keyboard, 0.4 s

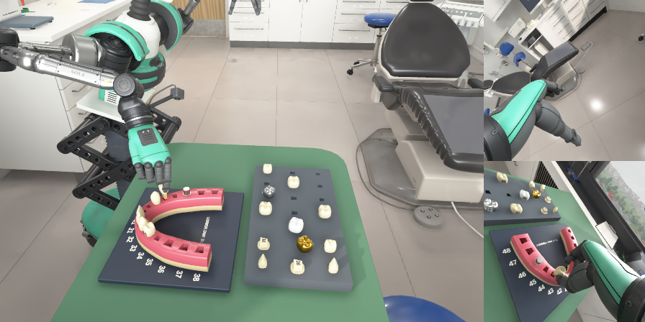R -181 485 646, -1 100 0, 49 0 -87, 7, tips 15 30 124, 16 60 125, 7 45 63, -11 42 56, -22 42 51. L 8 305 1630, 0 100 0, -99 0 11, 96, tips 15 12 123, 21 -106 124, 4 -106 125, -13 -107 122, -28 -104 102. Base. Camera 584, 0 55 84, 100 1 0

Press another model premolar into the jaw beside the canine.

R> a1 f6 x7
